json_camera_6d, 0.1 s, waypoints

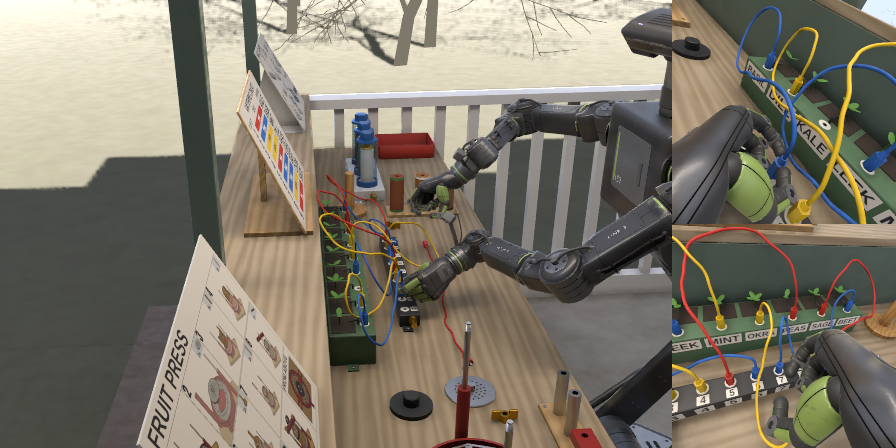R 231 -13 1865, -24 97 1, -83 -21 51, 12, tips 17 28 106, 17 67 108, 6 44 74, -10 40 67, -21 39 59. L 148 153 1718, -80 38 46, 32 -38 87, 2, tips 16 -35 106, 20 -59 107, 6 -46 62, -10 -44 56, -22 -42 50. Base. Camera 886, -2 -92 -40
{"right": {"position": [0.231, -0.013, 1.865], "rotation": [-0.497, -0.118, -0.860, -0.834, -0.209, 0.511], "gripper": 0.012, "thumb": [0.017, 0.028, 0.106], "index": [0.017, 0.067, 0.108], "middle": [0.006, 0.044, 0.074], "ring": [-0.010, 0.040, 0.067], "little": [-0.021, 0.039, 0.059]}, "left": {"position": [0.148, 0.153, 1.718], "rotation": [-0.502, -0.844, -0.190, 0.317, -0.384, 0.867], "gripper": 0.002, "thumb": [0.016, -0.035, 0.106], "index": [0.020, -0.059, 0.107], "middle": [0.006, -0.046, 0.062], "ring": [-0.010, -0.044, 0.056], "little": [-0.022, -0.042, 0.050]}, "base": [0.000, 0.000, 0.000]}

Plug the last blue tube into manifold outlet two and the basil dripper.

{"right": {"position": [0.231, -0.013, 1.864], "rotation": [-0.499, -0.121, -0.858, -0.833, -0.208, 0.513], "gripper": 0.013, "thumb": [0.017, 0.028, 0.106], "index": [0.018, 0.067, 0.108], "middle": [0.006, 0.044, 0.074], "ring": [-0.009, 0.040, 0.067], "little": [-0.021, 0.039, 0.059]}, "left": {"position": [0.149, 0.160, 1.720], "rotation": [-0.495, -0.842, -0.214, 0.317, -0.404, 0.858], "gripper": 0.000, "thumb": [0.017, -0.045, 0.101], "index": [0.021, -0.049, 0.101], "middle": [0.006, -0.045, 0.062], "ring": [-0.010, -0.043, 0.055], "little": [-0.022, -0.042, 0.050]}, "base": [0.000, 0.000, 0.000]}
